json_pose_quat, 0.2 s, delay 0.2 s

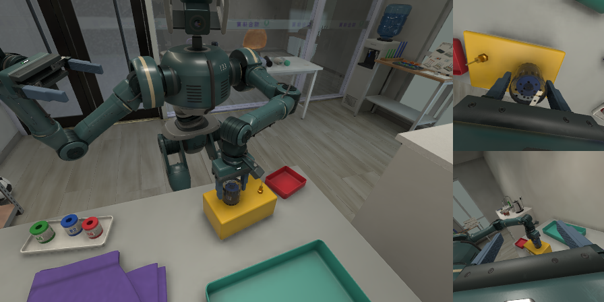R 303 -390 453, 62 78 -7, 77 -63 -15, 110. L 473 -101 135, 0 0 -100, -4 -100 0, 70. Base. Camera 838 -356 615, -68 43 -60, 51 86 4
{"right": {"position": [0.303, -0.390, 0.453], "rotation": [0.340, -0.680, -0.268, -0.591], "gripper": 0.110}, "left": {"position": [0.473, -0.101, 0.135], "rotation": [0.002, -1.000, 0.020, -0.001], "gripper": 0.070}, "base": [0.000, 0.000, 0.000]}

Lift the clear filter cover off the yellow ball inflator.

{"left": {"rotation": [0.002, -1.000, 0.015, -0.001], "gripper": 0.047}}
